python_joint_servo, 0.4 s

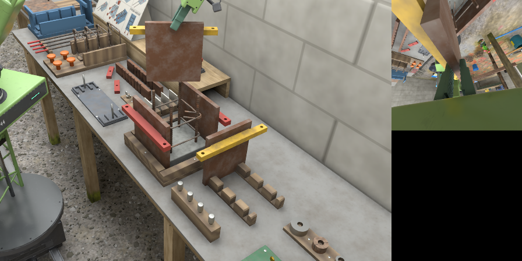R joints -10 31 78 -6 100 -12, 781 100 462, -45 -19 -87, 38 -93 1, 14. Torso joints 623. Base. Camera 1168 -975 950, -21 77 -61, 95 30 5
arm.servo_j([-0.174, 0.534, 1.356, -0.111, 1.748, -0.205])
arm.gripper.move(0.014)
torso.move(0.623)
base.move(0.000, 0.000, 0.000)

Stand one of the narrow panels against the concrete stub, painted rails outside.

arm.servo_j([-0.242, 0.474, 1.463, -0.211, 1.669, -0.417])
arm.gripper.move(0.000)
